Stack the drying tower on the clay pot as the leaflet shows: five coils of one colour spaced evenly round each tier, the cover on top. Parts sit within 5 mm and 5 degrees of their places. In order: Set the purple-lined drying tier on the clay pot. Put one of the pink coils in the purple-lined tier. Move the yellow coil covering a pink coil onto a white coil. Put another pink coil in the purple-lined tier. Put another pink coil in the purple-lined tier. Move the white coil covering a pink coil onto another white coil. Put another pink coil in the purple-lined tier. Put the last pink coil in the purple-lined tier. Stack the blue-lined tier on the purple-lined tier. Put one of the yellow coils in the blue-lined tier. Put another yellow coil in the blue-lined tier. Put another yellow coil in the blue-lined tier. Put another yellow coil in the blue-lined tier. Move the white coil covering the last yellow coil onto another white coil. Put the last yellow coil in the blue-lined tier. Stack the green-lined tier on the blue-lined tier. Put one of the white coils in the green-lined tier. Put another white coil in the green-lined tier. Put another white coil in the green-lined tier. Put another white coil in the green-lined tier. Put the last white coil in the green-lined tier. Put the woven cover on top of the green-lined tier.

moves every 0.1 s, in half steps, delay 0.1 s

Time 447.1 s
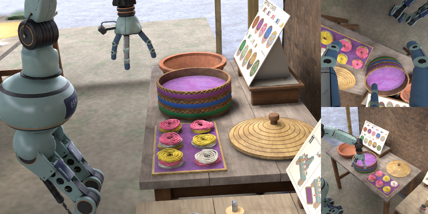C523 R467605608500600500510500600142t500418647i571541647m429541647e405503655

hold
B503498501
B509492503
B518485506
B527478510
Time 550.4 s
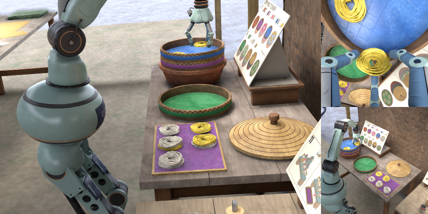C523 R536620706500600499600500500073t500455646i538522646m462522646e466523668

R533506592
R530508583
R524510566
R517508548
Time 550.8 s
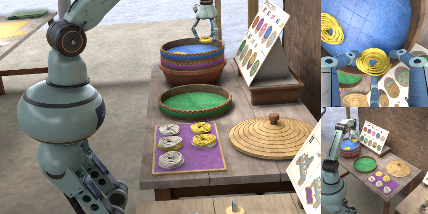C523 R543621727499600499600501500073t500455646i538522646m462522646e473537680

R511504531
R507502516
hold
hold
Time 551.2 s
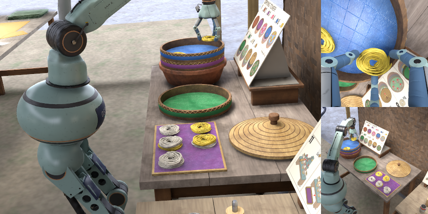C523 R546623734500600500600500500073t500455646i538522646m462522646e476545685

hold
R500524500
R501546499
R500554497
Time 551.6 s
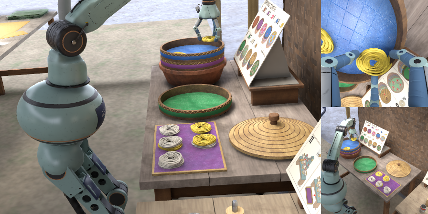C523 R546625735500600500600500500073t500455646i538522646m462522646e476545685

R500548500
R500534500
R500520500t500509499i488494498m511494498
Rt500503500i496498500m504498500
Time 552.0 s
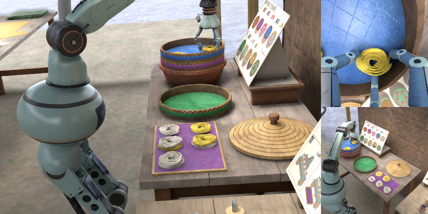C523 R546635734500600500600500500073t500455646i538522646m462522646e477548685

Rt500499500i501500500m499500500
Rt500497500i503501500m497501500
Rt500496500i503502500m497502500
hold
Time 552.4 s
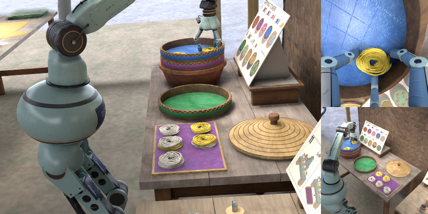C523 R546636734500600500600500500077t500453646i540523647m460524646e478549685

Rt500499500i502501500m498501500
hold
R500498500i501501500
R500486500
R500470500
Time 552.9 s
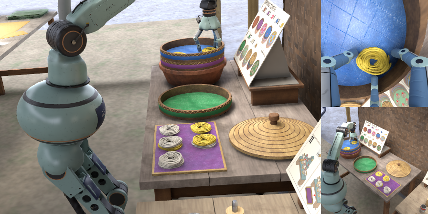C523 R546635734500600500600500500083t500450647i542524647m458525646e477549685

R499454499
R499444493500498500500t500497500i503501500m497501500
R496450476500496500500
R494462455500494500500i502501500
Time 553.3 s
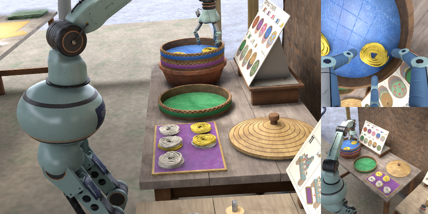C523 R545626734500600500600500501084t500450647i543525647m457525646e476545684

R492474426500492500500
R487482405500490500500
R483492395499490501500
R484500394499490501500
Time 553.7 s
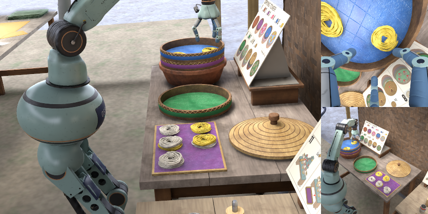C523 R544620719501600501600499506088t500448647i545526647m455526646e472532675

R486506393499490501500
R486510395500492500500
R484516394500492500500
R484518394499490501500
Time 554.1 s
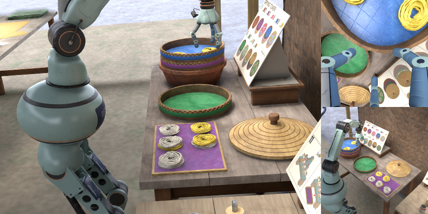C523 R541621696500600501599500514088t500448647i545526647m455526646e468522663

R484520397497490500500
R486524395497492500500
R486526395499492501500
R484528394500492500500
